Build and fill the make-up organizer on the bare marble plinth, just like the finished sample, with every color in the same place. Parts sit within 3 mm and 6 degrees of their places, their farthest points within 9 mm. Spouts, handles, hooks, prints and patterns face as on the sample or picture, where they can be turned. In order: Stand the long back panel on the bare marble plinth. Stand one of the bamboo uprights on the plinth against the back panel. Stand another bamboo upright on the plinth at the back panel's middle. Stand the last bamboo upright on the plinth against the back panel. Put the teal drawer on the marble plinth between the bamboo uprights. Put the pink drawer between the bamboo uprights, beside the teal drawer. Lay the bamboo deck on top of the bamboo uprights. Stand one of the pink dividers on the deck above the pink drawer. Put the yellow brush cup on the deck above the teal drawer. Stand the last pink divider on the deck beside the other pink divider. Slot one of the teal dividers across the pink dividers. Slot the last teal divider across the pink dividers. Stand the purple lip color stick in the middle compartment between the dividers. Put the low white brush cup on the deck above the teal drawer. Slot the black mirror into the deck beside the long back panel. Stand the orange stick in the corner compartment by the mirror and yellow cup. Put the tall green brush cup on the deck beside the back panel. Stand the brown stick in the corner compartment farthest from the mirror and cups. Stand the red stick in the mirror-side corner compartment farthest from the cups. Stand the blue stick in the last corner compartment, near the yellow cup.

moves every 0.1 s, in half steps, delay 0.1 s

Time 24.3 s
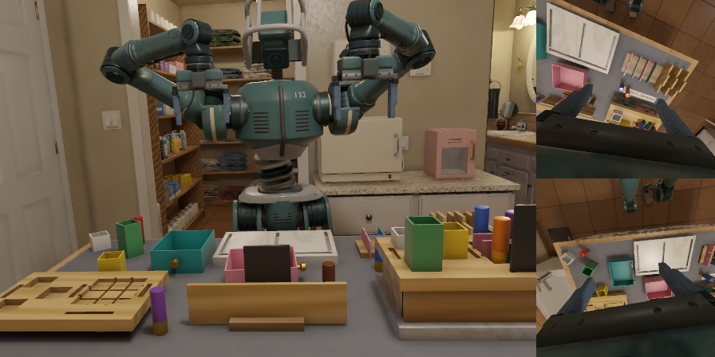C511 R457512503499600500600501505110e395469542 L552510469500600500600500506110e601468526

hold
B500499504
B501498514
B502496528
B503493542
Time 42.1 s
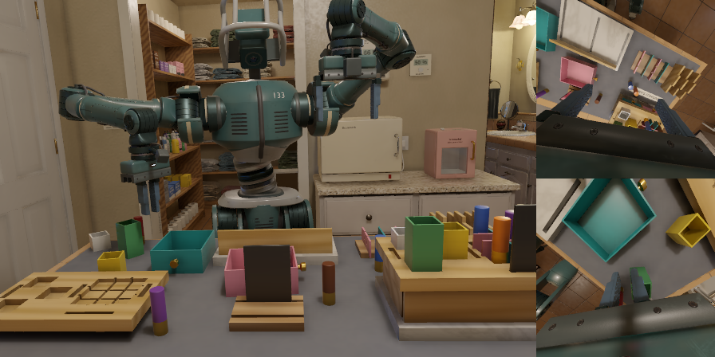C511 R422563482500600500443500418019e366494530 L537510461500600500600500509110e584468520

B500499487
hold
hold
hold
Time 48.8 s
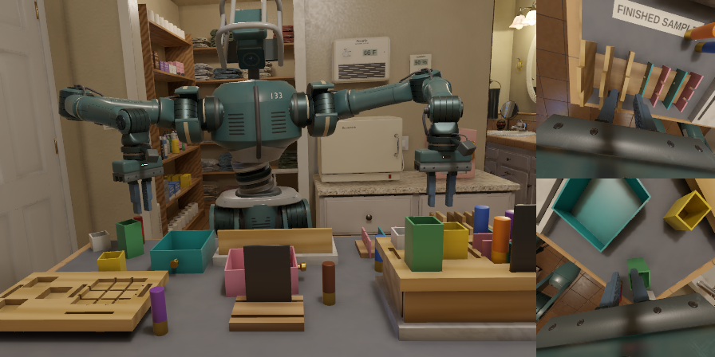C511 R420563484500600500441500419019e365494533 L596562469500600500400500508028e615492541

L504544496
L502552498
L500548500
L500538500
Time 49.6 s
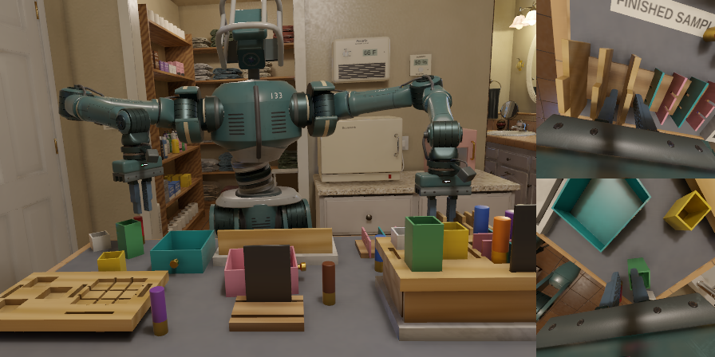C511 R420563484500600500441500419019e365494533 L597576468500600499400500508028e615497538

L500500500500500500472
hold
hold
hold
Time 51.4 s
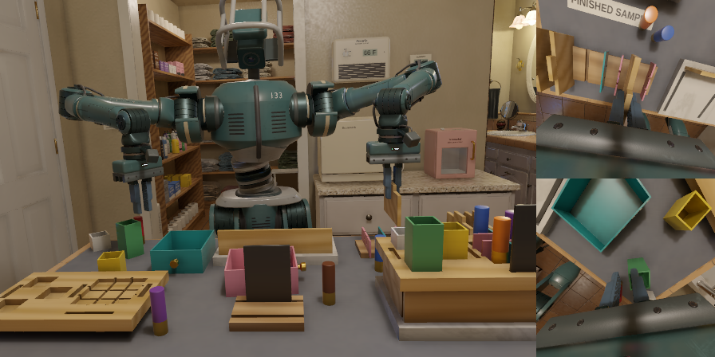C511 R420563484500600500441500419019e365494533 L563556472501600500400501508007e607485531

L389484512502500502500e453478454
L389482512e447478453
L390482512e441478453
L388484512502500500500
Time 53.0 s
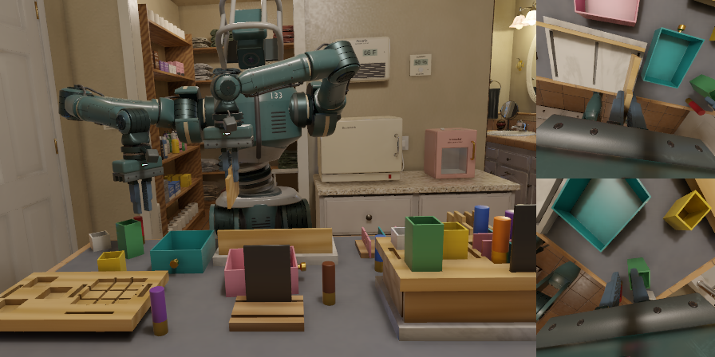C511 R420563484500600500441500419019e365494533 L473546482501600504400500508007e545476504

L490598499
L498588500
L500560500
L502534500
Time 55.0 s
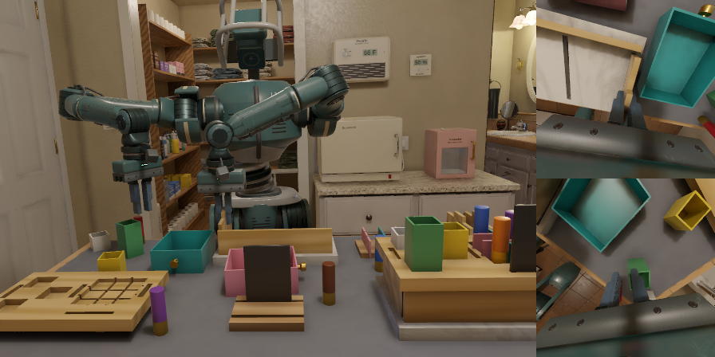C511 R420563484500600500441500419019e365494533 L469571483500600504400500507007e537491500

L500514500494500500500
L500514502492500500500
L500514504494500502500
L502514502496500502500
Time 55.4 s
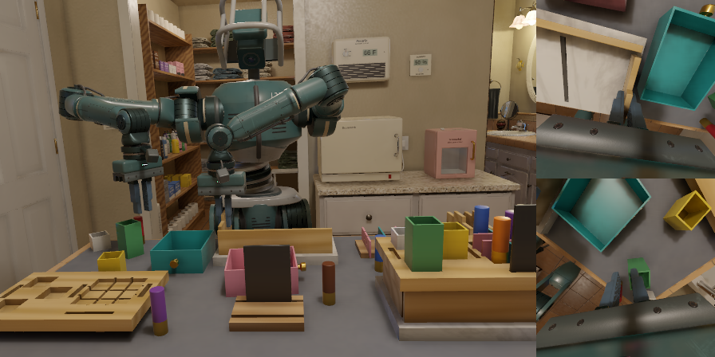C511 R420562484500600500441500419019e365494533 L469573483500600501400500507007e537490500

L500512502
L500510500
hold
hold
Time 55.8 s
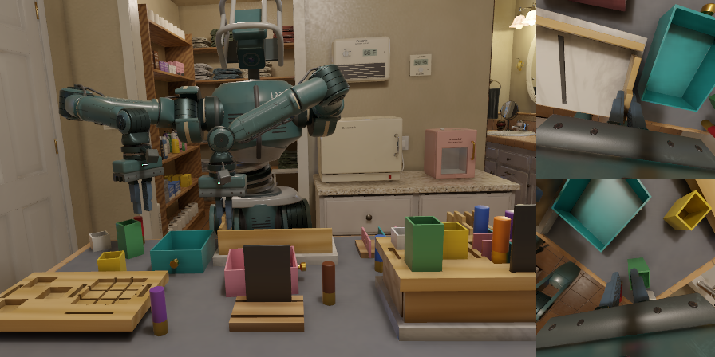C511 R420563484500600500441500419019e365494533 L469575483499600499400499507007e537490500

hold
L500516500e490500501
L500526500e492510498
L500528500e494512498
L502526500e498512498
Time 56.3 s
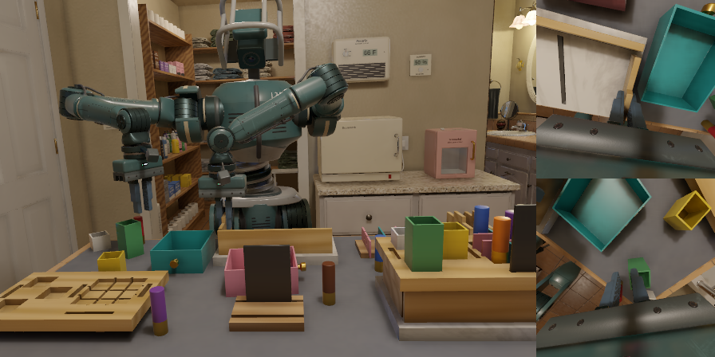C511 R420562484500600500441500419019e365494533 L469575483499600499400499507007e537490500

L502516502
L502504502
hold
L500502502502500500513
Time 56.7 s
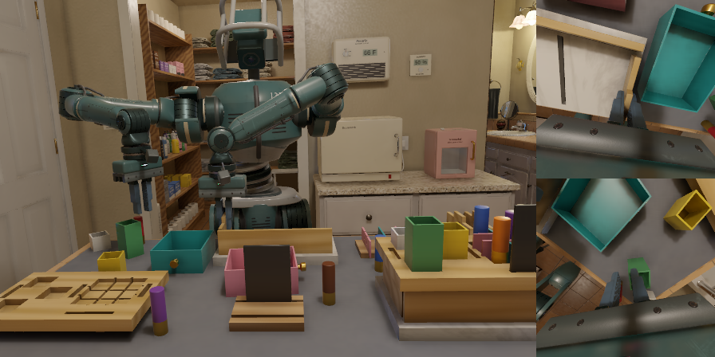C511 R420563484500600500441500419019e365494533 L469575483499600499400499507007e537489501

hold
hold
hold
hold
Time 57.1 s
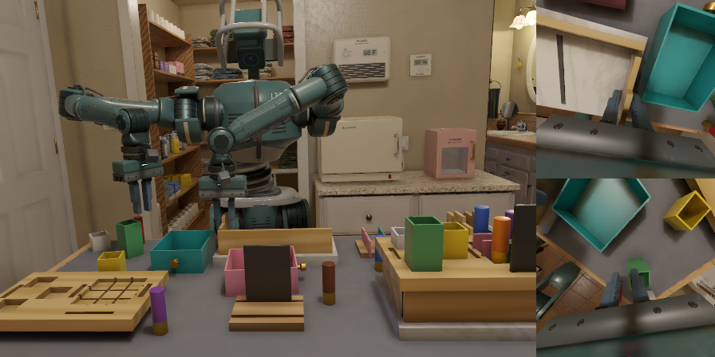C511 R420562484500600500441500419019e365494533 L469575483499600500400499507020e537490501

hold
R504500496500510500505 L500468500
R506500492500522500500 L502434500500500500508
R509500487500532500500 L506406500
R509502485500536500500 L516402499
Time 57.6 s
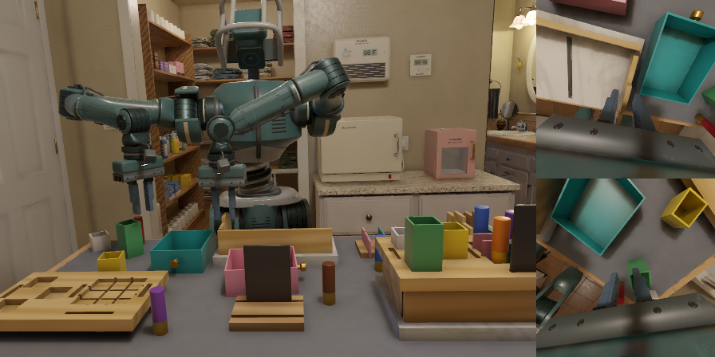C511 R421562482500600500433500426024e366494532 L470566483499600500400499507028e538486501

R509502483500538500500 L548422495
R511500483500538500500 L582454491
R511500483500538500500 L606482488
R511502483500538500500 L611498488
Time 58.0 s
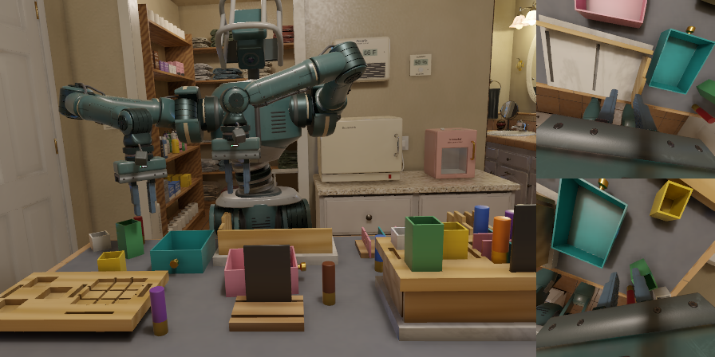C511 R423563479500600500413500450024e368493527 L485552482499600499400499507028e555476504

R509502485500538500500e513490483 L612504488
R509500483500538500500 L610504488
R511500483500538500500 L612504488
R511502485500538500500 L611504488
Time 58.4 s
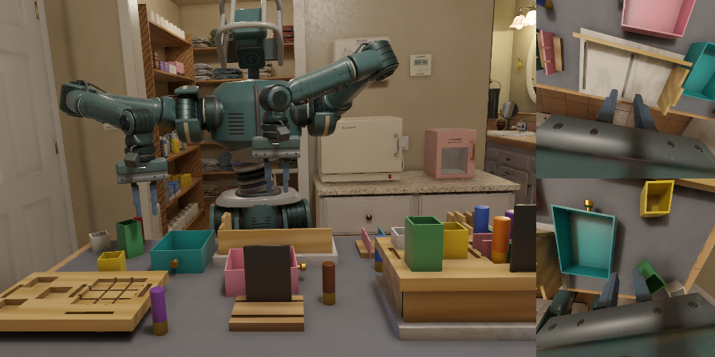C511 R425563475499600500403500476024e371491524 L508552479499600499400499507028e575477509

R509500485500538500500 L611502488e580504540
R509500483500538500500 L610502488e575504544
R509500483500538500500 L610502488
R511502485500538500500 L610504488
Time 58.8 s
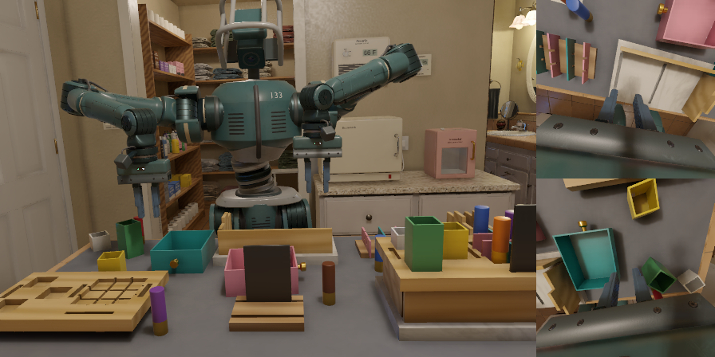C511 R427563472499600500400499504024e373491521 L532553476499600499400499507028e592478519

R511500485500538498500 L611504488
R509502485500536498500 L611502488500500498500
R509502483500536500500e515490485 L611502486
R511500483500538500500 L609502486
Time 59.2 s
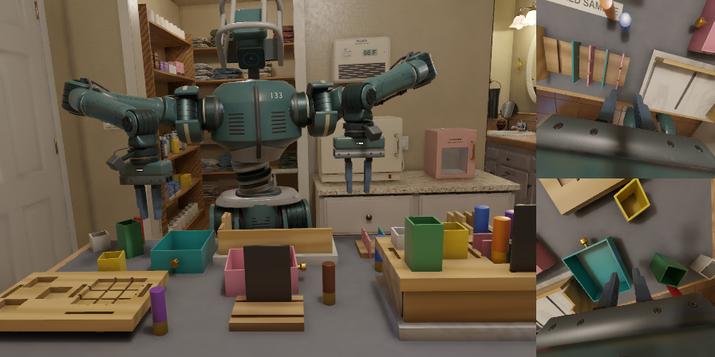C511 R429563469500600500405500531024e376490518 L555553474500600499400500508028e605483529

R511500483500538500500 L609504486
R509500485500538500500 L611504488e532514542
R509500483500538500500 L610504488e526512537
R511500483500538500500 L610502488e524514535
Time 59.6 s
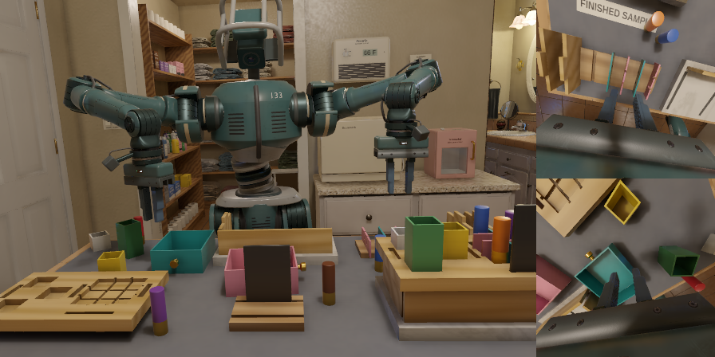C511 R431563466500600500416500554024e378489516 L576554471500600499400500507028e611486536

R511502485500538500500 L611504488e520516527
R509502485500538500500 L609506486e513514519
R509502483500538500500 L594518489
R509500483500538500500 L574530492
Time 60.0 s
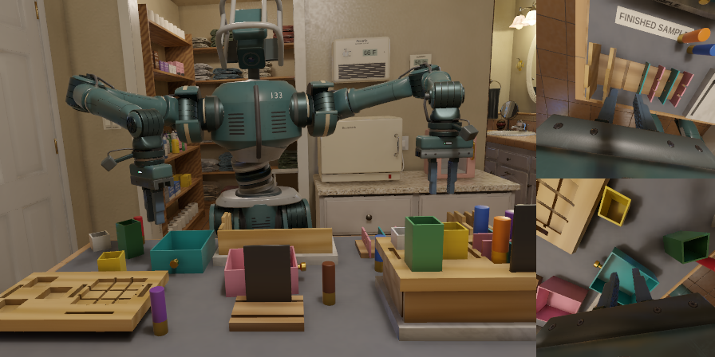C511 R433564462500600500437500577024e382488513 L601556468500600500400500507028e615490542

R511500483500536500500 L544532494e506526502
R511500483500536500500 L518524497
R511502485500538500500 L504512498
R509502485500538500500
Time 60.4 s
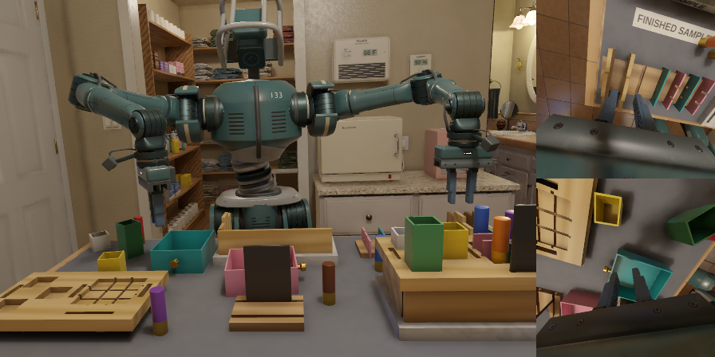C511 R436564458500600500460500592024e385488510 L607561468500600500400500507028e616494542

R509500485500538500500
R509500483500538500500
R509500483502538500500
R511504485502536500500
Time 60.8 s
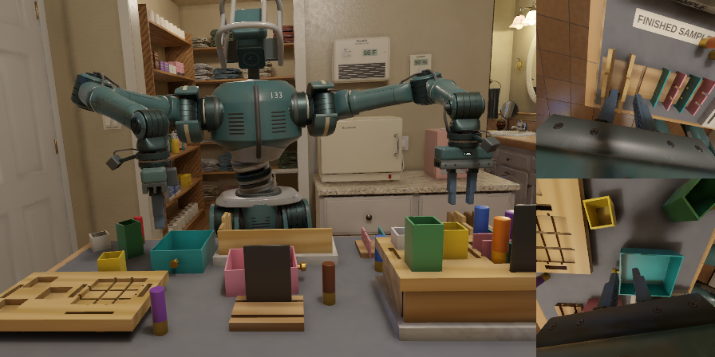C511 R438564455500600500487500599024e388488507 L607561467500600500400500507028e616494542

R509516485500534500500
R507528488498528500500
R504530492500518500500e512506491
R502526498500508500500
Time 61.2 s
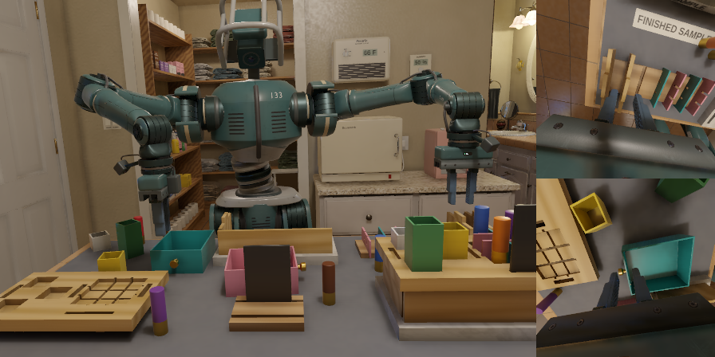C511 R439569453500600500508500600024e391489505 L607561467500600499400500507028e616494542

hold
hold
hold
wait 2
L500514502
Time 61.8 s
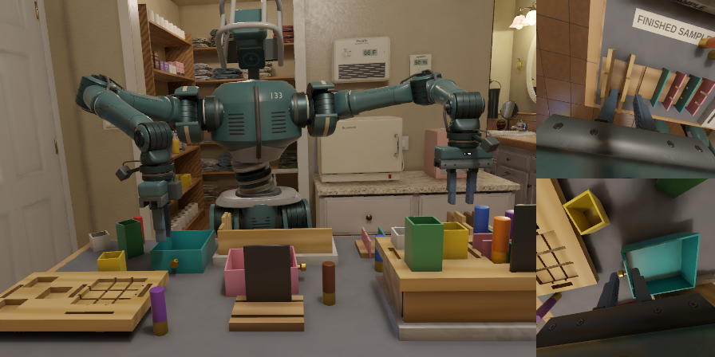C511 R439570453500600500508500600024e392489505 L607561467500600499400500507028e616494542

L502528502
L502546502
L500558502
L500556502
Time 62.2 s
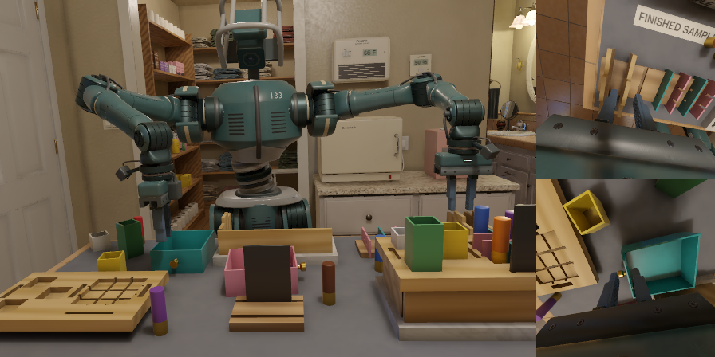C511 R439570453500600500508500600024e392489505 L607568468500600500400500507028e616497541

R500502500 L500544500
L500526498
L500514500
L500504500
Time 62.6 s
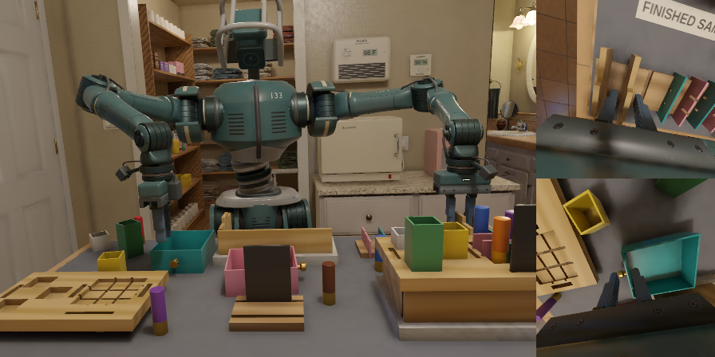C511 R439570453500600500508500600024e392490505 L607576468500600500400500507028e616499540

hold
L500500500500500500472
hold
hold
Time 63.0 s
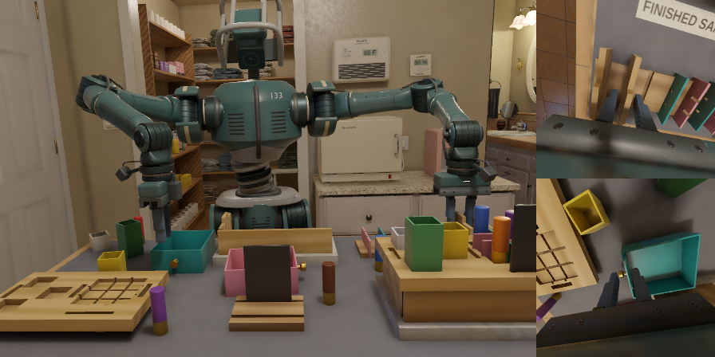C511 R439570453500600500508500600024e392490505 L607576468500600499400500507019e616499540

hold
hold
hold
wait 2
L498470500
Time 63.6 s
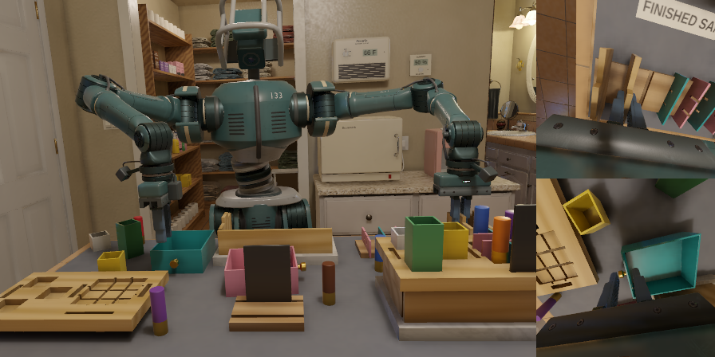C511 R439570453500600500508500600024e392490505 L607576468500600500400500507007e616499540

L494442500
L468422504
L440426507e498468506
L412444511e492470492
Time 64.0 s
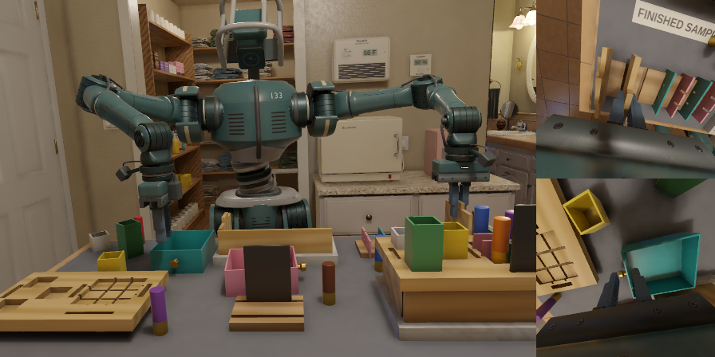C511 R439570453500600500508500600024e392489505 L603564468500600499400500507007e616494542

L394466512502500500500e487476485
L389478514e483480475
L387478512502500502500e478480469
L387478514e472478463
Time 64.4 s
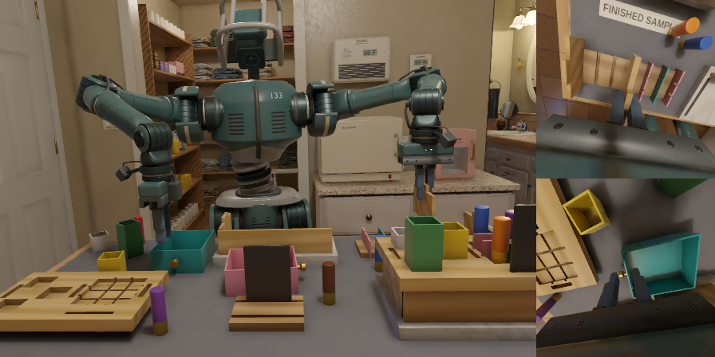C511 R439570453500600500508500600024e392489505 L584557471501600500400501507007e614490539

L387478514e468476462
L389478512502500500500
L388478512
L387480514502500502500
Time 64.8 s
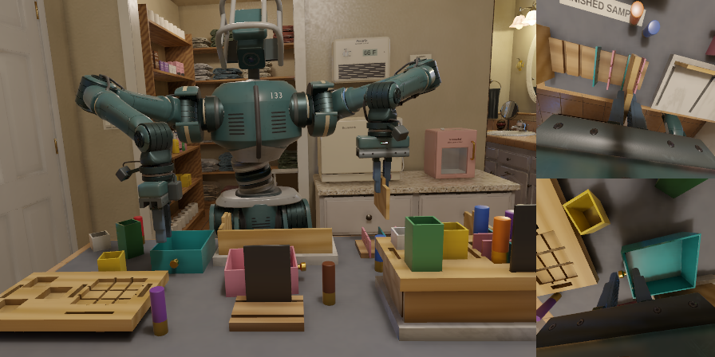C511 R439570453500600500508500600024e392490505 L557552474501600501400501507007e605484528

L387480514
L389478512e435472451
L389478512502500500500
L388478512
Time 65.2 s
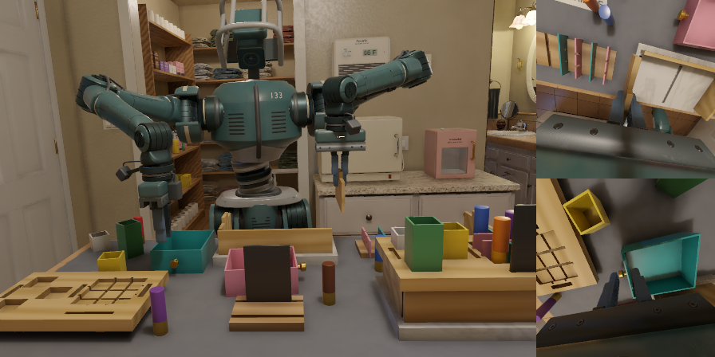C511 R439570453500600500508500600024e392490505 L536548476500600502400500507007e596480520

L388480512
L389488512
L394502512502500502500
L424544508e436510469
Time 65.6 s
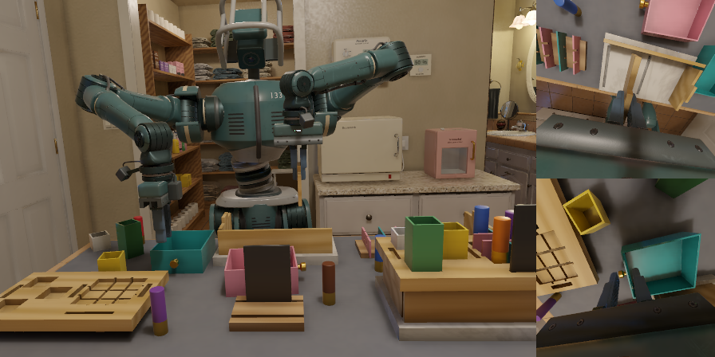C511 R439570453500600500508500600024e392489505 L513545479500600503400500507007e579476511

L460584504e461530474
L486600501
L496590500
L500564500
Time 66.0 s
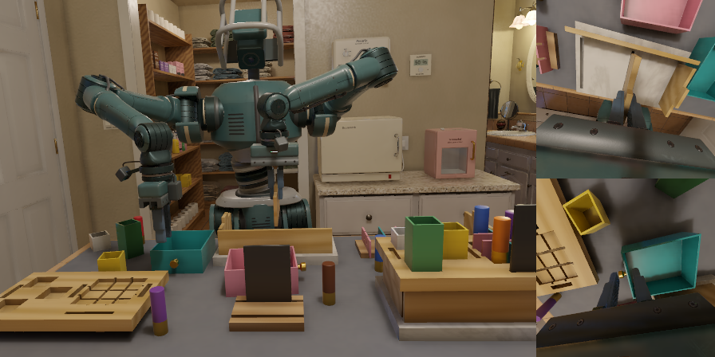C511 R439570453500600500508500600024e392490505 L501559480500600504400499507007e569482505

L502536500
L502514500
hold
hold
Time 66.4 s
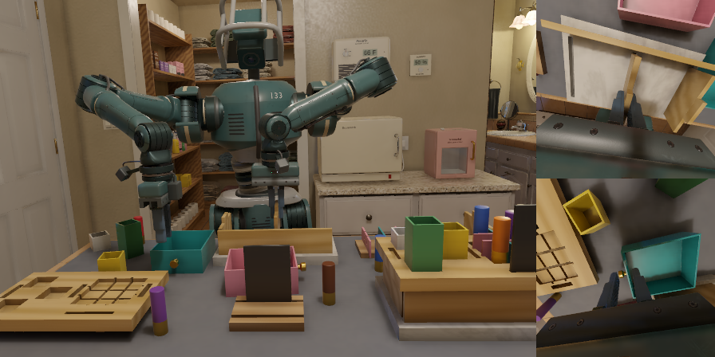C511 R439570453500600500508500600024e392490505 L501568480499600504400499507007e568487503

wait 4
L496504500
L494508500
L494512502
L498512502
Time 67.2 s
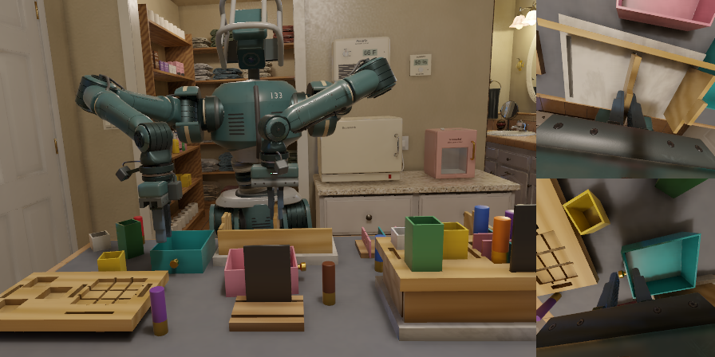C511 R439570453500600500508500600024e392490505 L501569481499600504400499507007e567487503

L500512500
L500510498
L500508496
L500506496
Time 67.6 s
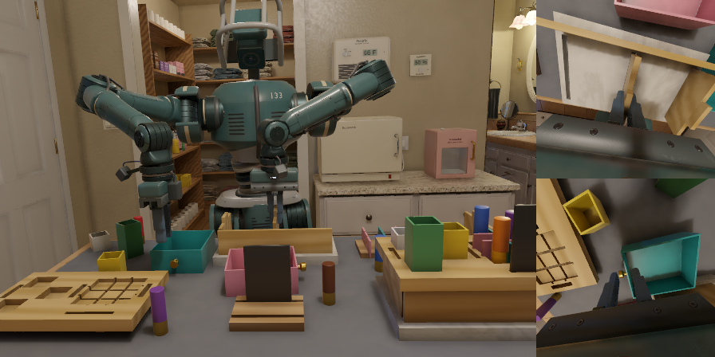C511 R439570453500600500508500600024e392490505 L501572480499600504400499507007e567489503

L500508498498500500500
L500512500494500500500
L500514502494500500500
L500514502494500500500
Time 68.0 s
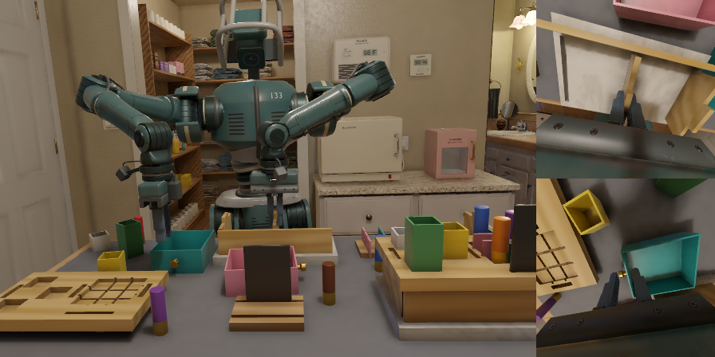C511 R439570453500600500508500600024e392490505 L500573480499600502400499508007e566489502

L500514502
L500514500
L500512500
hold
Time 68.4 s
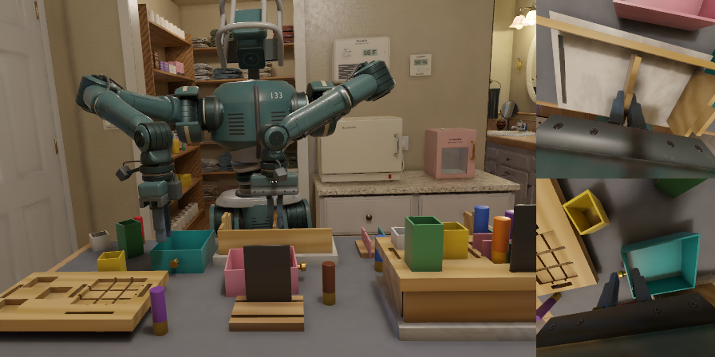C511 R439570453500600500508500600024e392490505 L500575481499600499400499508007e566489502

hold
L500516500
L500526500
L500528500
L502526500
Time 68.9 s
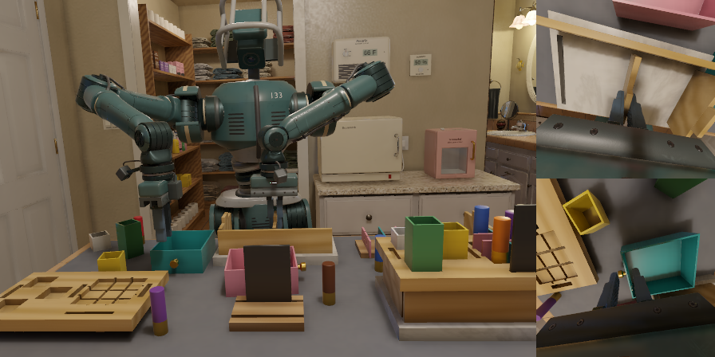C511 R439570453500600500508500600024e392489505 L500575481500600499400500508007e566489502

L502516500
L502506500
L500504500
R500498498 L500504500502500500513
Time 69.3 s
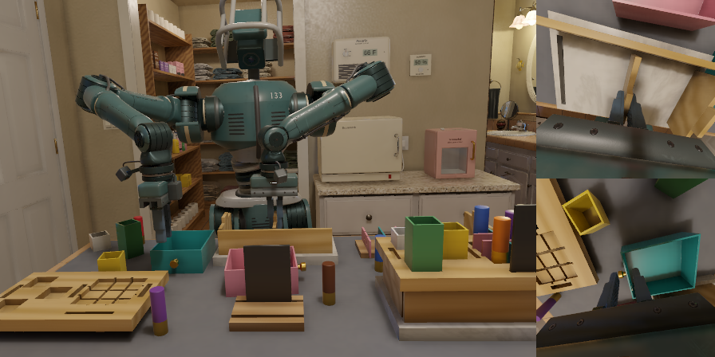C511 R439571453500600500508500600024e392490505 L500575481499600499400499508007e566489502

hold
hold
hold
hold
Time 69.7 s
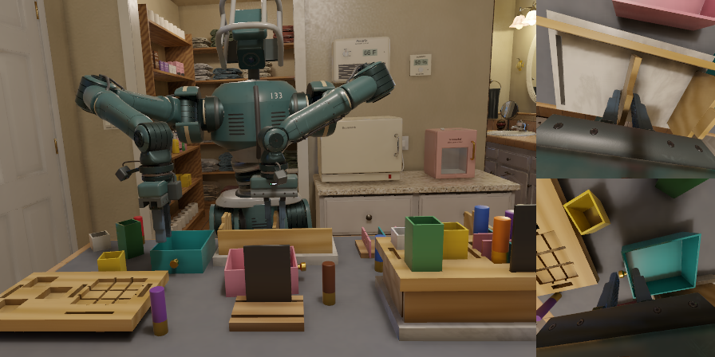C511 R439570453500600500508500600024e392490505 L500576481499600500400499508020e566490502

hold
hold
L500466500
L502430500500500500508
L506404500
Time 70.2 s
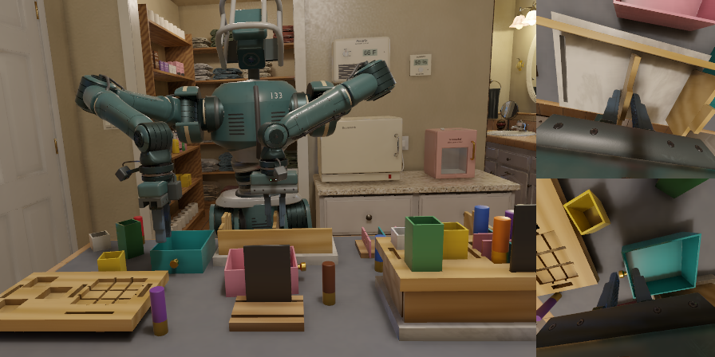C511 R439570452500600500508500600024e392490505 L500571481499600500400499507022e567488503

L516400501
L550422495e548458531
L586456491
L608484488
